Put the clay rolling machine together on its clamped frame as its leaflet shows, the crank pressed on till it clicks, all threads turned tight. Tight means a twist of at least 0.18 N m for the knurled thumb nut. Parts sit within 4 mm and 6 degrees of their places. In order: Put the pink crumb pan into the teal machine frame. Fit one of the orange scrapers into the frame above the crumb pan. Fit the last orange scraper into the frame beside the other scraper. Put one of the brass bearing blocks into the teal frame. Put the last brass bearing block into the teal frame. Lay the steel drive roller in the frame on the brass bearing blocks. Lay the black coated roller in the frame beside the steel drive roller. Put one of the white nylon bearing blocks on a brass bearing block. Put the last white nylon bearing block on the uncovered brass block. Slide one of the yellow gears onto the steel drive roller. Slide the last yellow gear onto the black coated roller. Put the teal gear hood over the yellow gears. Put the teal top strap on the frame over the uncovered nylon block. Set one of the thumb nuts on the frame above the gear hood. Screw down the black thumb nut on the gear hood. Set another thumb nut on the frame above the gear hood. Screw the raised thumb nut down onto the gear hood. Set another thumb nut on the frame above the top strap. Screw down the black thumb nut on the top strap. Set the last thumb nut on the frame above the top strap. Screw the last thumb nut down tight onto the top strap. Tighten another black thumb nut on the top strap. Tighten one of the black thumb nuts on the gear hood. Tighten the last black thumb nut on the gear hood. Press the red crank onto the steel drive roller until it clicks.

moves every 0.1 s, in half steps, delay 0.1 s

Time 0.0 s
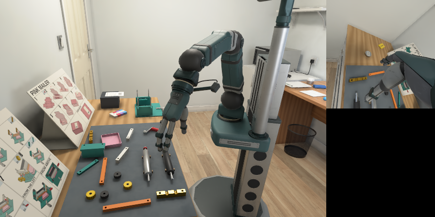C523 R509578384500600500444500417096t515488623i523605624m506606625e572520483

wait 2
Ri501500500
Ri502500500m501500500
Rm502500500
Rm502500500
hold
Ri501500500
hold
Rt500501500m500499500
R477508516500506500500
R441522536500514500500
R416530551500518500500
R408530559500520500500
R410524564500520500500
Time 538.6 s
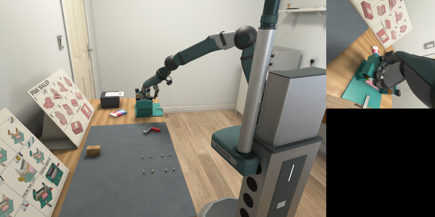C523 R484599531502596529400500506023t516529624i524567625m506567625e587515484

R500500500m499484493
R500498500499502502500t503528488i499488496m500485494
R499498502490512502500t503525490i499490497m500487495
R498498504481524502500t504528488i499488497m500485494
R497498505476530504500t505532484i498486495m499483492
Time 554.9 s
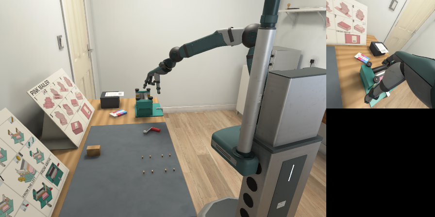C523 R486587524483597484426498567072t515487623i515606624m506544574e595512480

R512500433513468491500
R512500433513468491500
R514500432513468491500
R515502434512468493500
R517510435512468493500
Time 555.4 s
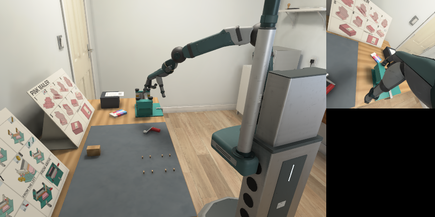C523 R489587509494599492410498544072t515487623i515606624m506544574e600511477

R517520435512468493500
R521536437512468493500
R523552440511468494500
R525560441513468495500
R524560443511468494500
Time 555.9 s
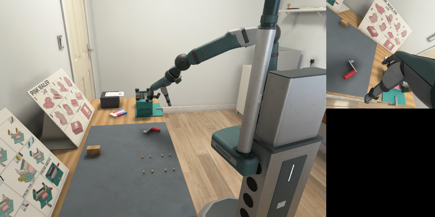C523 R495596494500600504401500516072t515487623i515606624m506544574e605511474

R526550444511468494500
R530540446513468495500
R531530448513468495500
R531524448513468495500
R524518458510474498500
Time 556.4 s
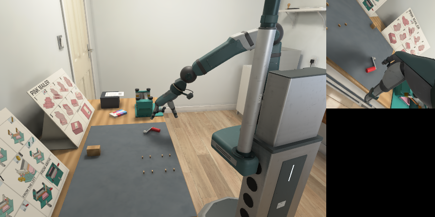C523 R503607481502599517401504486072t515487623i515606624m506544574e606511473

R515510474505486498500
R506504487501494498500
hold
R502500496
R501500498500500500500
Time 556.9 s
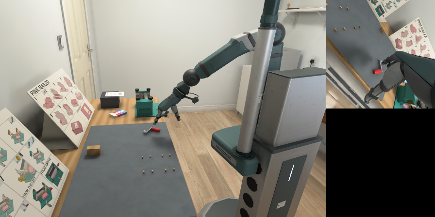C523 R506610476501598521403506477072t515487623i515606624m506544574e608510473

hold
hold
R504528502
R505554503
R504556502
R503542504500502500500
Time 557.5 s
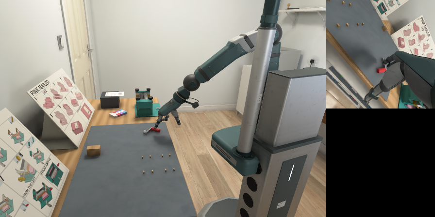C523 R506618477501598521403506477072t515487623i515606624m506544574e603511473

R507526510500504500500
R509514519500506500500
R508506526500508500500
R505502531500508500500
R498500532500508500500
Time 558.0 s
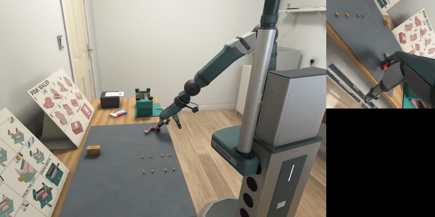C523 R508622481502598520402506481072t515487623i515606624m506544574e602511473

R493500534500508500500
R489500532500508500500
R486498531500506500500
R480498528500506500500
R477500525
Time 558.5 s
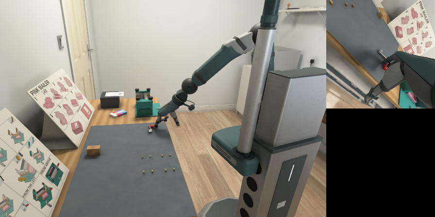C523 R505622488504598520401506488072t515487623i515606624m506544574e599511475

R473500520500504500500
R472500518
R470500512
R472498509
R484488506
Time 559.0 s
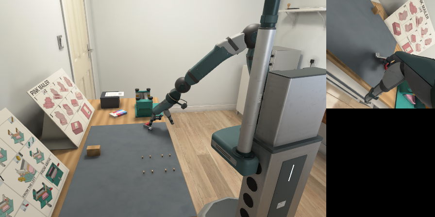C523 R497622493505598520401507490072t515487623i515605624m506544574e591513476

R495476502
R494456499497504501500
R481446498495508502500
R459458494487516505500
R436478490481526507500
